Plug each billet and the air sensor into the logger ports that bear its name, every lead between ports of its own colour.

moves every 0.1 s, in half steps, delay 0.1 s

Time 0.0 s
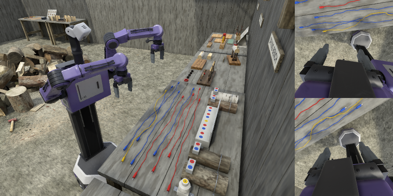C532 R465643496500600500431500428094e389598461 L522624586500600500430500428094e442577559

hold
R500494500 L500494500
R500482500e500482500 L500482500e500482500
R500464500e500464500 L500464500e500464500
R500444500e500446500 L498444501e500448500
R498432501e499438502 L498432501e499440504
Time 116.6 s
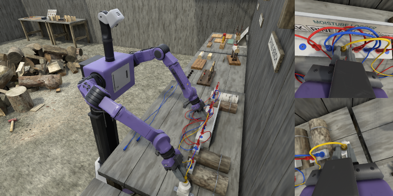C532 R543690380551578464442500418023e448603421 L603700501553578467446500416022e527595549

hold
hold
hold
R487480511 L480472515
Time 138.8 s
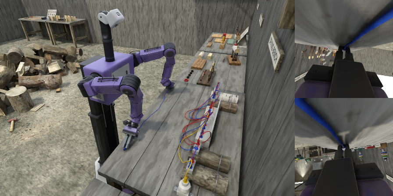C532 R465716451468561428591500459011e481606455 L562716650538561569412500548011e544603584

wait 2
Le501496521
Le500488549
Le498480579
Le494480599
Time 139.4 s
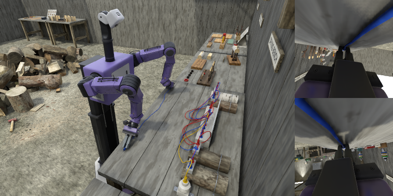C532 R465716451468561428591500459011e481606455 L562716649538561569412500548011e544601589

Le489482610
Le484488612
R500480500 L500482500
R500448500501502497500 L500446500497500499500
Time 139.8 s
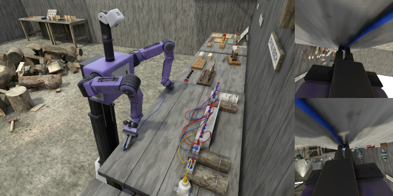C532 R465715451467561428591500459011e481606455 L562715649538562569412500548011e541598605

R500412500503506490500e457410479 L501404497490494497500
R496388499507512483500e429384467 L502376493483486493500
R497382499510520475500e405376457 L505370483474478492500
R501386497512524468500e387380455 L508378474469474490500
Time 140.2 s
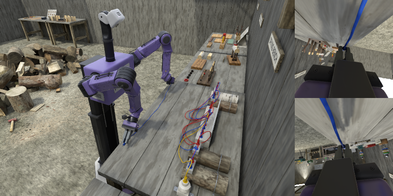C532 R465698451469568433588493452011e471589451 L562697648535567565409507542011e531580605

R514394497513528466500e374394455 L515394459464470489500
R526398495513528464500e368412457 L523408445462470488500
R537404491515528463500 L533422429460470489500e431438416
R545410489515528463500 L539434417459470487500e441454434
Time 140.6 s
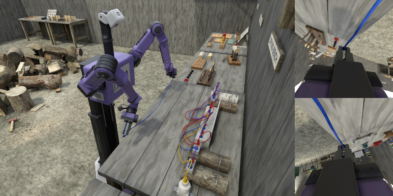C532 R468683451473577442578482441011e451574443 L565683641530576557405519525011e517564597

R554422485515528463500 L546450406461470486500
R566432483514528461500 L547462399459470487500e462478511
R579442483514528461500 L547476399459470487500
R589452482514528461500 L547484397458470489500
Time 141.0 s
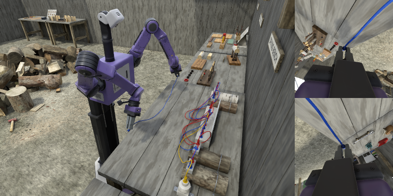C532 R479671448484587454561472426011e435569438 L574675624528586543405531501011e510560594

R594464478515528463500e474510479 L546490395460470489500
R597474475514528461500e488516479 L547490392460470488500
R599482474514528461500e498520477 L545490393460470488500
R602486475514528461500e505522479 L545490393459470487500
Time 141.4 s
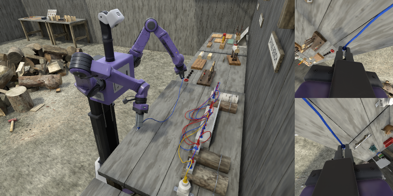C532 R493667445494592462545469416011e432571435 L580674609528591530408535481011e511560599

R602488477514528461500 L546490395459470487500
R602488477514528461500 L546490395459470487500
R602488477514528461500 L548488394460470489500
R602488475516528461500e516520486 L548490394460470488500
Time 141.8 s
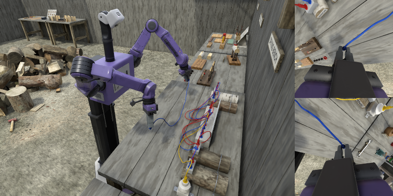C532 R511664441510595471522469407011e434574433 L589672590532594513417534456011e513562600

R602488477516528461500e521522486 L547490392460470488500
R602488477515528459500e523524488 L547490392459470487500
R604488477514528461500e527522493 L547488392461470486500
R604488477514526461500e530520496 L548488394461470486500
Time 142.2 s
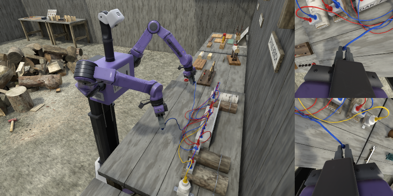C532 R526663438524594476503474403011e438577431 L596671575537593500427529438011e517564597

R604490477514526461500e535520498 L547488392459470487500
R605492478513528459500e539520501 L547490392460470488500
R605500478513528459500 L547494392460470488500
R605506478513528459500 L547500392461470486500
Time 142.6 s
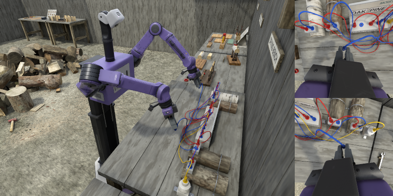C532 R543661434540589478483483403011e444581432 L604669558544589488441518421011e521567591

R603524479514526461500 L549516392461472486500
R602542477513526464500 L549536392461472486500
R591568481511520471500e568548514 L546564401467476490500
R573590485509514478500e568556512 L538590419476482491500
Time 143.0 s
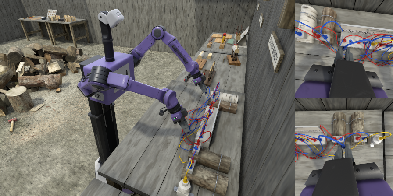C532 R559666431553582478467496406011e454586434 L612673541553582478455505411011e526573580

R548602492506508485500e558556509 L525606445485490494500
R525602498e548550509 L512606468
R507586502 L504592486
R499568504 L499572498
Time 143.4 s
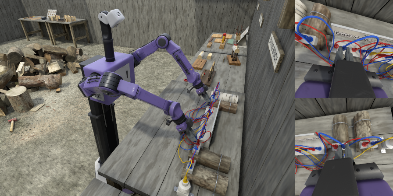C532 R565682429557579478464500407011e462594436 L616690534556579475460500409011e532585571

R498546505 L499548503
R499526503 L499526503
hold
hold
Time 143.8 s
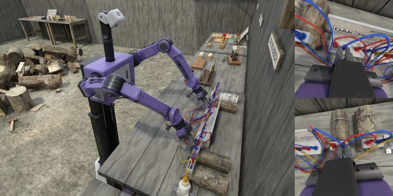C532 R565687430558579478464500407011e464596436 L616696534556579475459500409011e534589569

hold
hold
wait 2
R511502500 L506502492
R519504500 L513504483
